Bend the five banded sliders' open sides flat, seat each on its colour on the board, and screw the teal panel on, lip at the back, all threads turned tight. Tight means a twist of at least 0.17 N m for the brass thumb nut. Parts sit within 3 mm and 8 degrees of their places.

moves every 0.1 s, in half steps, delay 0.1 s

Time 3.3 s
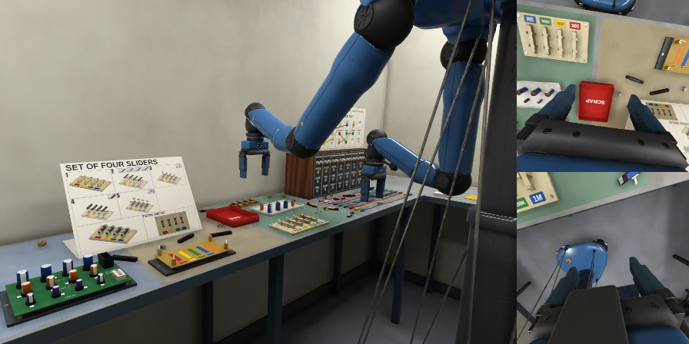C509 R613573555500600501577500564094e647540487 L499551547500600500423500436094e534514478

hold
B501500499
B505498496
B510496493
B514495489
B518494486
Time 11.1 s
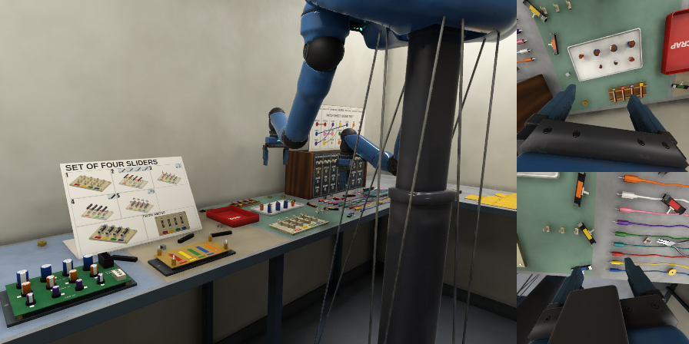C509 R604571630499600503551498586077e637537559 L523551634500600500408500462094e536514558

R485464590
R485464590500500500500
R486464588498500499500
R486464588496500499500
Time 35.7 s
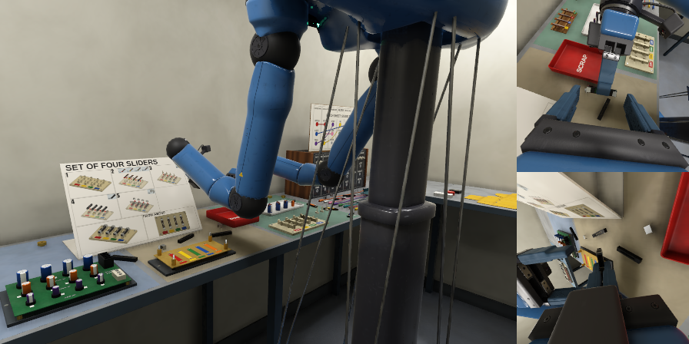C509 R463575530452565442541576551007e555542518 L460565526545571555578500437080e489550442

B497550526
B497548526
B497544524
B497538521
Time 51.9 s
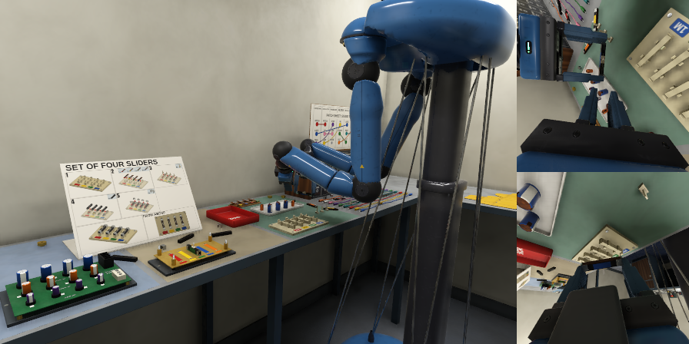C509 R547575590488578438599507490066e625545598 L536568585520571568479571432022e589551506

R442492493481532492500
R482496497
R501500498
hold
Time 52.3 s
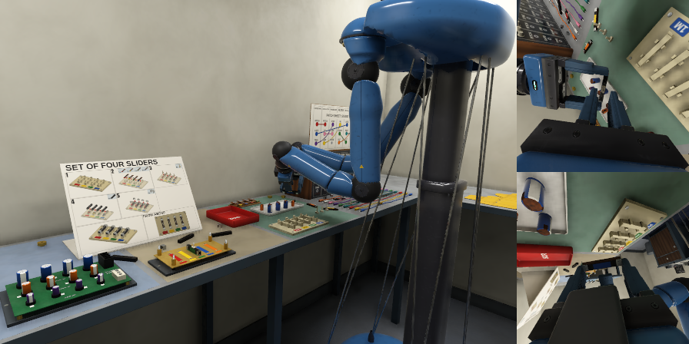C509 R537573588480571432596500471066e622543599 L536568585520571568479571432022e589551506

hold
hold
L499500502
R502502501 L499500504
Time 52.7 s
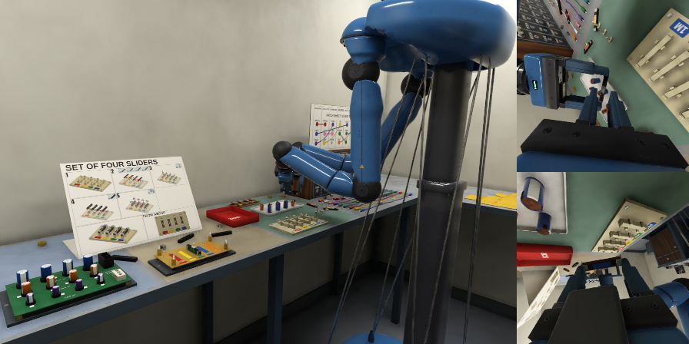C509 R537573588480571432596500471066e622543599 L536568585520571568479571432022e589551506

hold
L500498500
hold
hold
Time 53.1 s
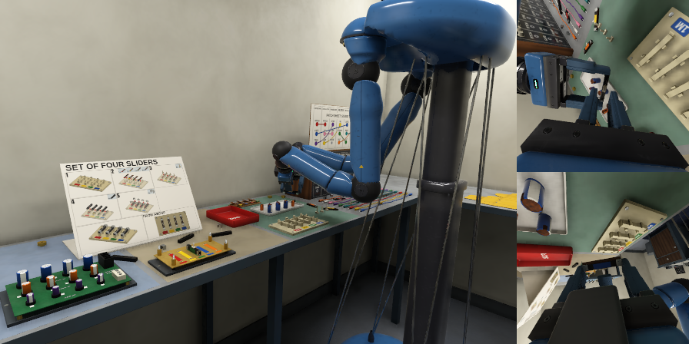C509 R537574588480571432596500472066e622543599 L536568585520571568479571432022e588551506

L505514512
L509530526
L510534530500502500500
L508530528499502502478
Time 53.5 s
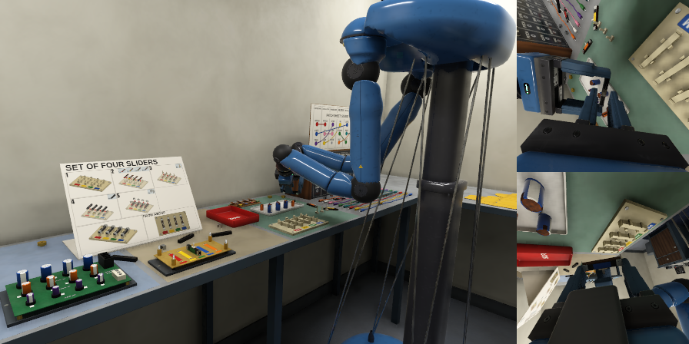C509 R537574588480571432596500472066e622543599 L537574590521571567479571432022e588551505

L504518516
hold
hold
hold
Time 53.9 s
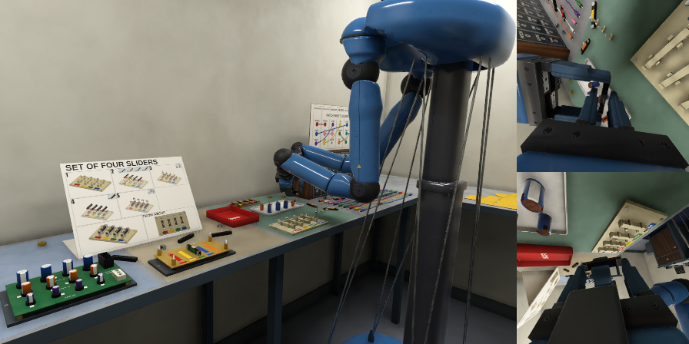C509 R537574589480571432596500472066e622543599 L537576592520571567478570432009e588551505

L502498501
R500500500500500500514
hold
R498500499
hold
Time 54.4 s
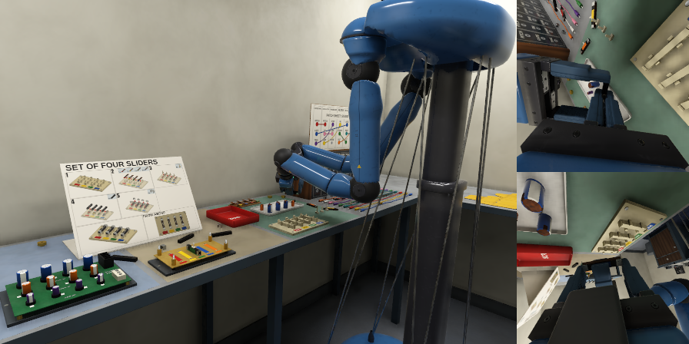C509 R537573589480571432596500472072e622543599 L537576592520571567478570432007e588551505

hold
hold
R503494505 L500500500
R510468530
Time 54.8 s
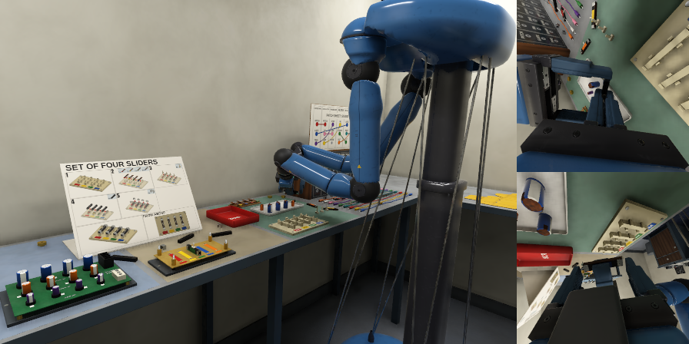C509 R537572590480571432596500472080e622543599 L538576592520571567478570432007e588551505

R521448554504500501500 L495500494501496498500
R550476561523498507497 L471502464495476490500
R578518559543496511500 L448506432491454483500
R592534555551496509500 L440506417487444481500
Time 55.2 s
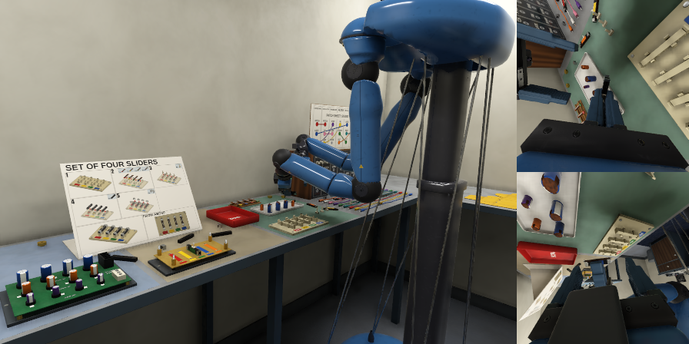C509 R550570603476582449596511474080e629546599 L529577582511572568501568427007e591551505

R594534556553498506500 L436506414485444481500
R594534556548498500500 L434508413486444479500
R593536558546500493500 L434510415487444479500
R595536560544500486500 L434510415487442479500
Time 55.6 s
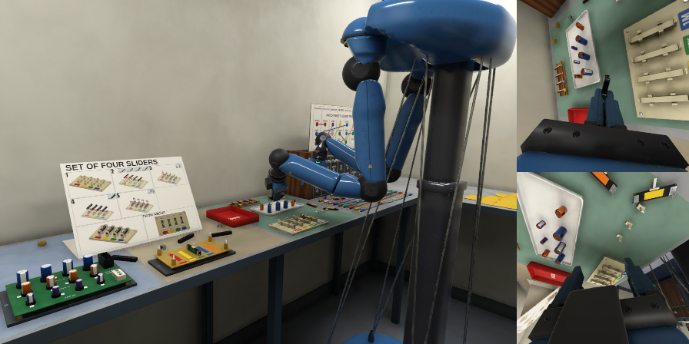C509 R568576614477595477596519480077e647551591 L517578565497578563538559429007e594551507

R595534558539500481500 L434510413486442479500
R591540551530498476500 L435508411485444481500
R578550540521498473500 L437508412485444481500
R547562523511498478500 L437508412486442479500
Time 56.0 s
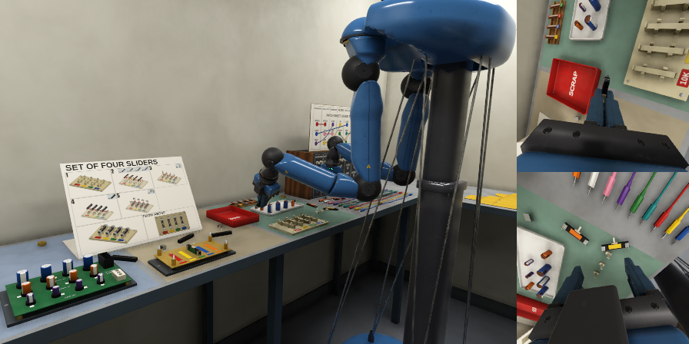C509 R589587626495600500599505484077e656552586 L501580544484586549577542452007e588552510

R520564508503498484500 L437510412486444479500
R506540502 L436510409486444479500
R500512500 L438508408486442479500
L440506409486442479500
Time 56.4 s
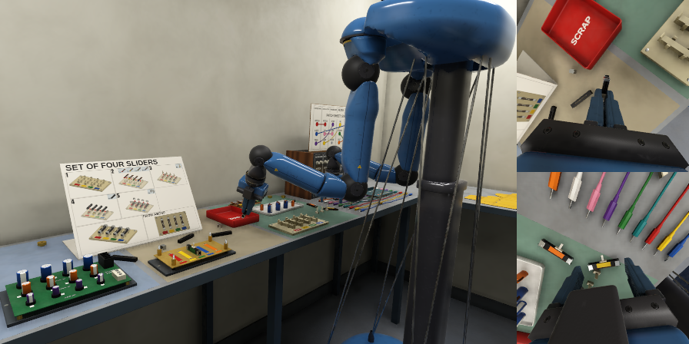C509 R590594626500600500599500485077e657552585 L489582527481592534595527481007e577552511

L442506409487444479500
L442508409487444479500
L441508411486444479500
L441506411486444479500
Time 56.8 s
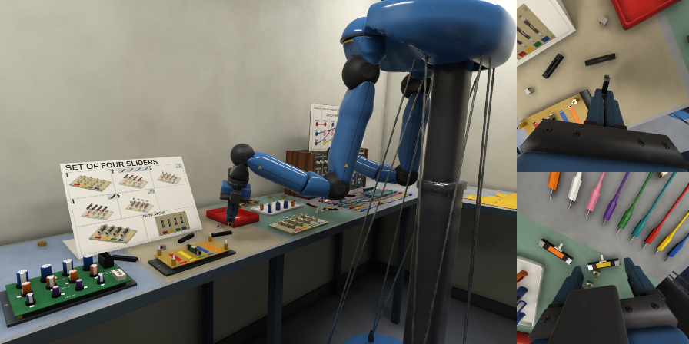C509 R590594626500600500599500485077e657552585 L474584504486598515596509527007e560550508

L443506412485444481500
L445506412485444481500
L448508417487446481500
L462520438490460486500
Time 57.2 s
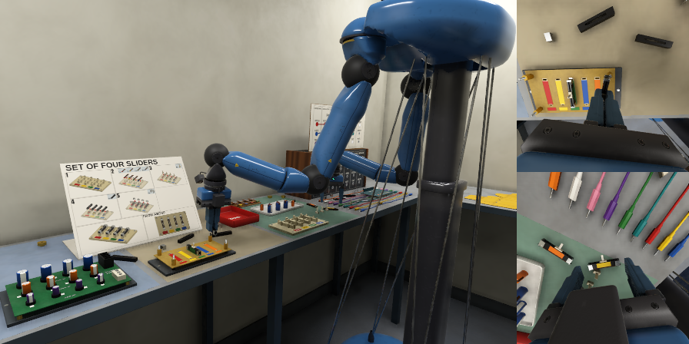C509 R590594626500600500599500485077e657552585 L464585488496600503580501560007e542543503

L478530464494476492500
L488522484497488497500
hold
hold
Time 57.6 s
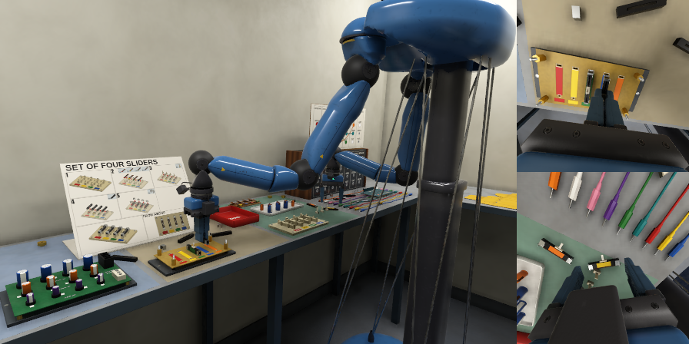C509 R590594626500600500599500485077e657552585 L460590483500600500573500569007e538541501

hold
hold
hold
hold
hold
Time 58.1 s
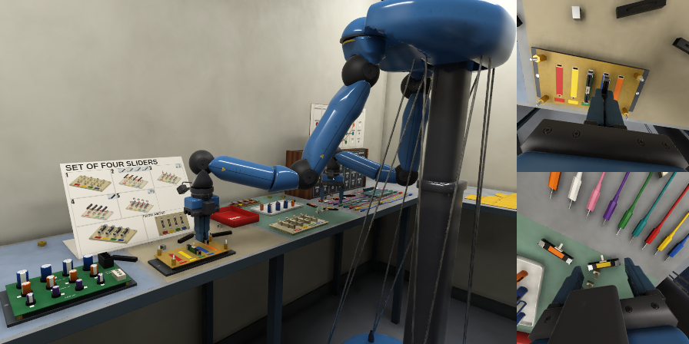C509 R590594626500600500599500485077e657552585 L460590483500600500573500568007e538541501

R500498500
hold
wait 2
R500510500 L502516499
R500522500498502499500 L505528497
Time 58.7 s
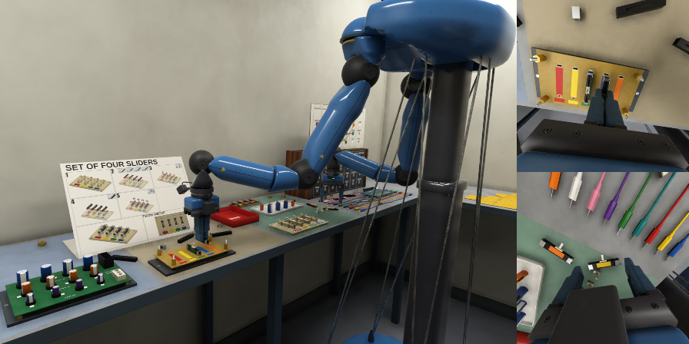C509 R590595626500600500599500485077e657552585 L461591483500600500573500568007e538541501

R502526501 L505522497
R501524502 L502510499500502500500
R501524502 L500504500
R502522501500500500460 L500504500
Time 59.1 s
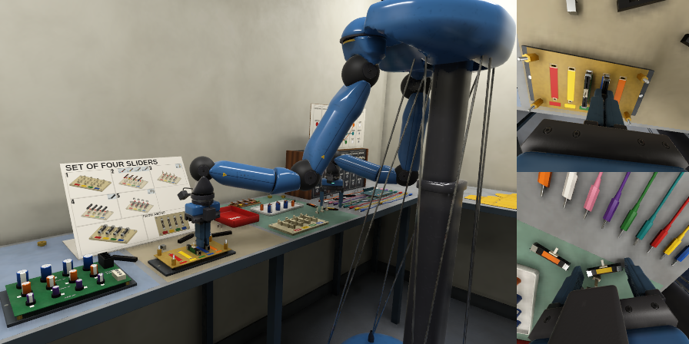C509 R590601626500600499599500484077e658552585 L461595482500600500574500568007e539541501

R500512500500500500460 L500504500
R500502500500500500460 L500504500
R500500500 L500506500
L500506500
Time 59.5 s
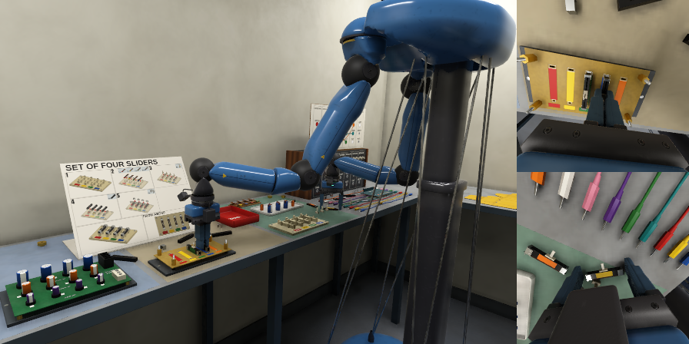C509 R590602626500600499599500484066e658552585 L461596482500600500574500568007e539541501

R500500500500500500460 L500504500
R500500500500500500490
R500500500500500500490
R500500500500500500490
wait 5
L502502501498500499510
L502502501498500499509
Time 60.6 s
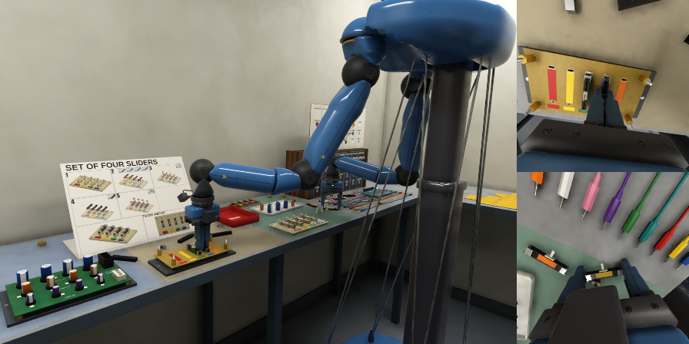C509 R590602626500600499599500484066e658552585 L461596482500600500574500568007e539542501

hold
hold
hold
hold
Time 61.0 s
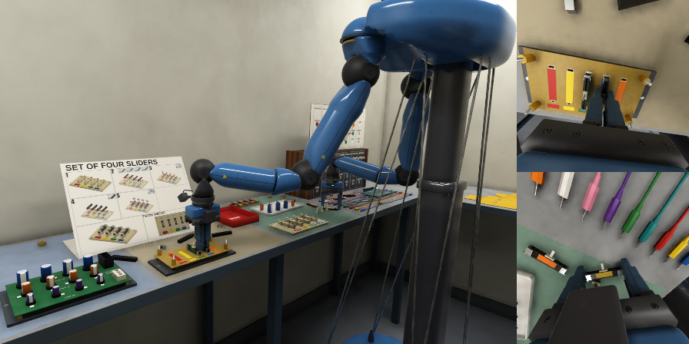C509 R590602626500600499599500484066e658552585 L461597482500600500574500568016e539542501

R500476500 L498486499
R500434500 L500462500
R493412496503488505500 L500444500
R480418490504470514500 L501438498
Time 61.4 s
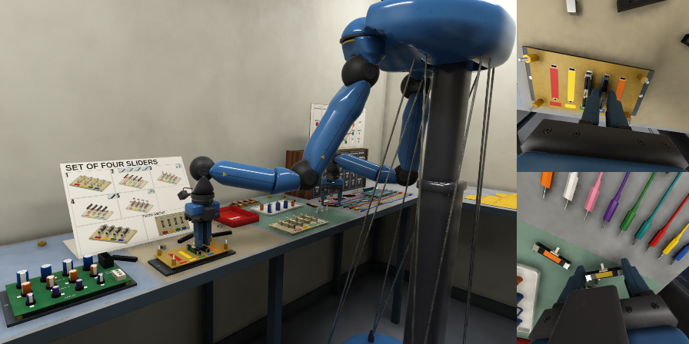C509 R590593626499600500599501485066e657552586 L461591482500600499574501568016e538541501

R469444484505454518500 L509448513504512507506
R462474480505444518500 L520468537511536520500
R459492475502440520500 L531484555513552527500
R456496472504438522500 L534488560513556531500
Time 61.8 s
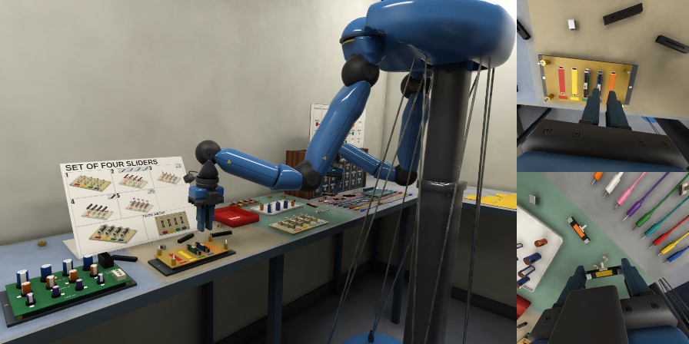C509 R583583622486599501597513522066e657552586 L464582488490599505584506554022e547545503

R451496468504438522500 L535486563515556532500
R445494462504438520500 L535486563515556532500
R440490457504436520500 L534488560515556532500
R435490451503436518500 L534486560515556532500
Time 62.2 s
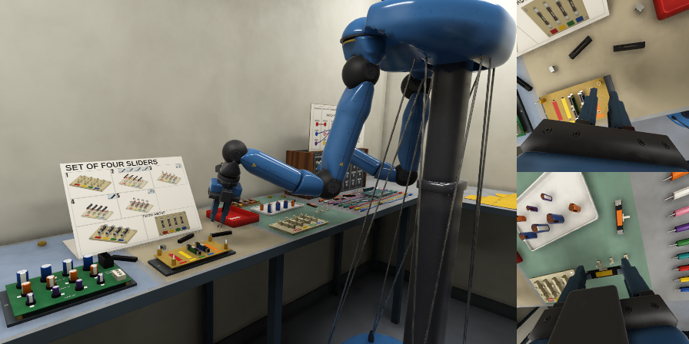C509 R569581613470595492567527569066e655552586 L473578503471592527596527510022e563550506

R432490448503436518500 L537484564515556532500
R431488446503436518500 L539484564515556532500
R430488443502438515500 L540484562515556532500
R430488443502438515500 L540484562515556532500
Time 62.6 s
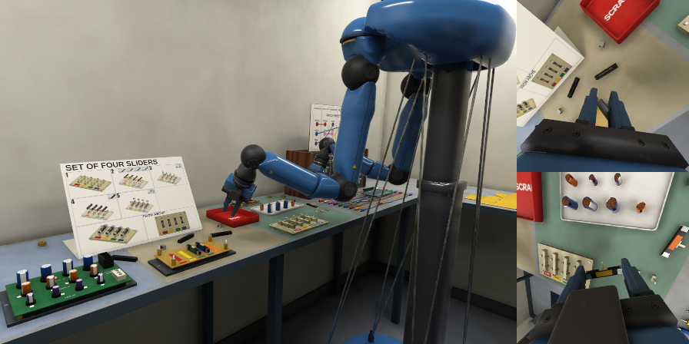C509 R554579601466591478523531592066e645551589 L482575517467579551582551475022e574552509

R430488441504436516500 L542484561515556532500
R431490439504436516500 L542486561513558531500
R433490438504436516500 L542484561513558531500
R433490438504438516500 L545484560516556530500
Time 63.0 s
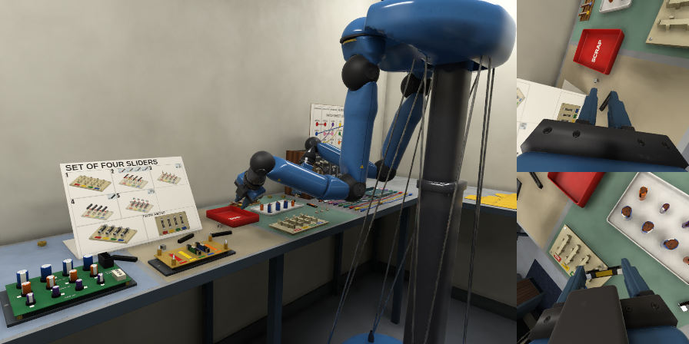C509 R538577588470588464472528592066e630547591 L491571531476565572550572452022e579552511

R435492438505438516500 L547484558516556530500
R437494439505436516500 L547484558515556532500
R439494440503436518500 L543492563514552529500
R440492444503438518500 L536508574510542522500
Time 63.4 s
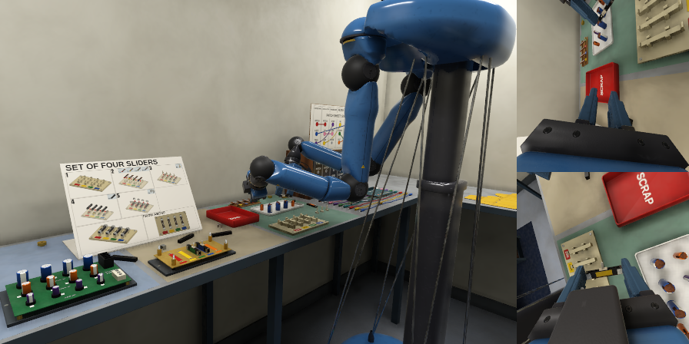C509 R524575574480587454429519568066e614540590 L501568545496553585510585448022e581552511

R441494447505438518500 L524512559506526514500
R442496451505436518500 L511506526504510507500
R445496454505440516500
R449494455505444516500
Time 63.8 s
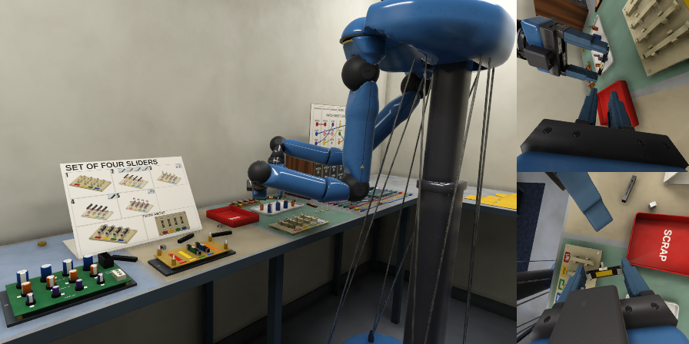C509 R512575564490586450405508532066e595526588 L505570553503550587498587450022e582552511

R457496462504452514500
R477498480502472507500 L500500500
hold
hold
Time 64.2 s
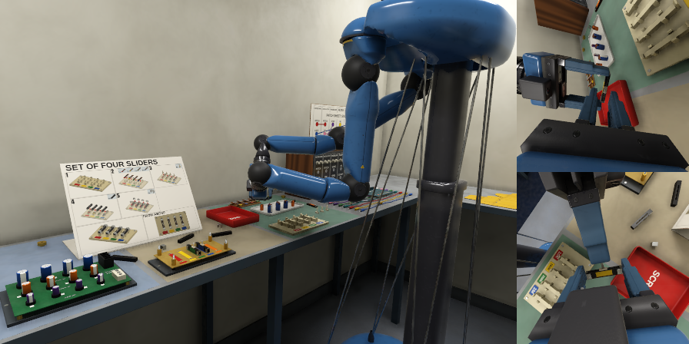C509 R504574557498587451400500504066e585514585 L504570552503550587498587450022e582552511

hold
hold
L499500502
L500510515
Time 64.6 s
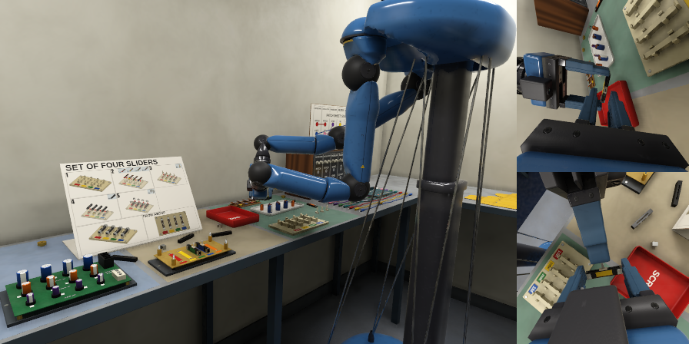C509 R505574558498587450400500504066e585515586 L505570553502550587498587450022e582552511

L499522529501500498500
L501526538
L502522536502500499478
L502512521
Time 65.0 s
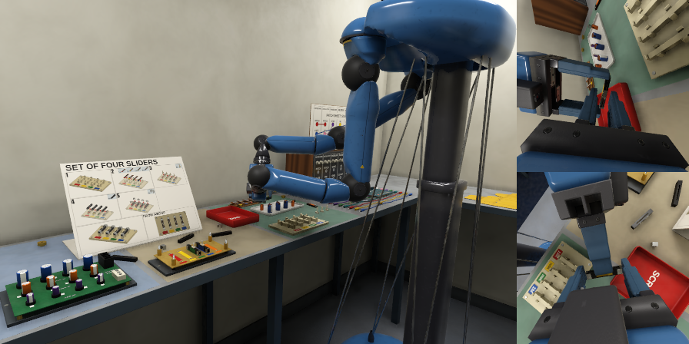C509 R505574558498587451400500504066e585515585 L504575559503549587499587451022e582552511

hold
hold
hold
R501502498
